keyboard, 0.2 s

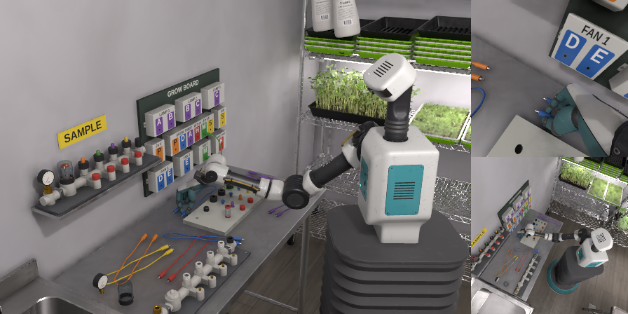R -193 959 1668, -11 97 -24, -90 0 43, 0, tips 16 36 124, 16 58 125, 6 44 71, -10 40 63, -21 40 56. Base. Camera 975, 0 40 92, 100 0 0

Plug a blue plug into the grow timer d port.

> r5 middle 0 0 -1 ring 0 0 -1
